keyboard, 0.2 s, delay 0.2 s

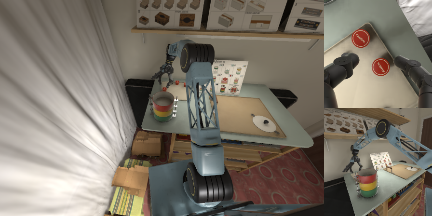R 17 589 829, -22 93 -30, -75 4 66, 62, tips 0 -46 176, 30 125 157, 0 39 178, -30 125 157. Base. Camera 697, 0 74 67, 100 0 0

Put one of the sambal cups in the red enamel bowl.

> d1 f7 w2 x6 thumb 0 3 0 index 0 0 -1 ring 0 1 0
